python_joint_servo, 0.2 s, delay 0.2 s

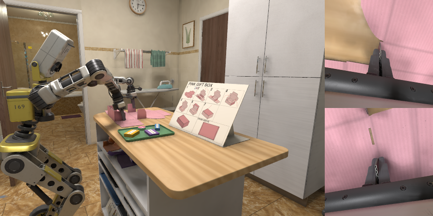R joints 121 19 -126 98 -75 58 69, 488 -75 17, 24 1 -97, 0 -100 -1, 3. L joints 105 11 -118 40 -65 80 25, 631 156 50, 12 0 -99, 0 -100 0, 2. Torso joints 283. Base. Camera 167 -1319 319, 43 88 -18, 90 -44 0
right.servo_j([2.113, 0.330, -2.202, 1.704, -1.314, 1.013, 1.207])
right.gripper.move(0.003)
left.servo_j([1.834, 0.185, -2.052, 0.695, -1.128, 1.400, 0.439])
left.gripper.move(0.002)
torso.move(0.283)
base.move(0.000, 0.000, 0.000)

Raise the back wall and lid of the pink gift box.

right.servo_j([2.093, 0.317, -2.217, 1.707, -1.321, 1.003, 1.223])
right.gripper.move(0.004)
left.servo_j([1.966, 0.315, -2.103, 1.035, -1.129, 1.321, 0.601])
left.gripper.move(0.003)
